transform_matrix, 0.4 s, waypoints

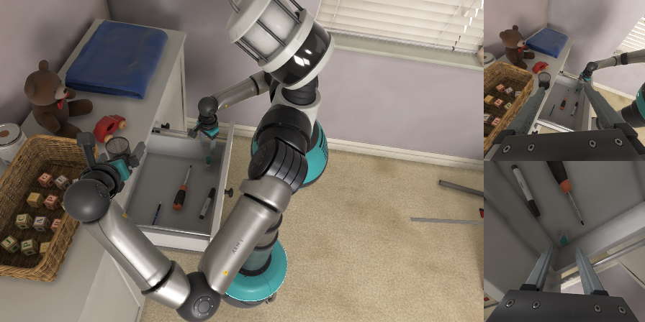R 275 -223 159, -1 -2 -100, 86 -51 0, 43. L 366 185 585, 22 -82 -52, -86 -41 29, 80. Camera 58 597 1199, 5 -61 -79, -97 -22 10
right matrix: 0.509 0.861 -0.013 0.275 0.860 -0.509 -0.018 -0.223 -0.022 -0.002 -1.000 0.159; gripper: 0.043
left matrix: 0.457 -0.862 0.217 0.366 -0.389 -0.413 -0.823 0.185 0.800 0.292 -0.524 0.585; gripper: 0.080

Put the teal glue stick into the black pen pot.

right matrix: 0.479 0.878 -0.017 0.269 0.877 -0.479 -0.027 -0.228 -0.032 -0.002 -0.999 0.084; gripper: 0.038
left matrix: 0.457 -0.862 0.217 0.366 -0.389 -0.414 -0.823 0.185 0.800 0.292 -0.524 0.586
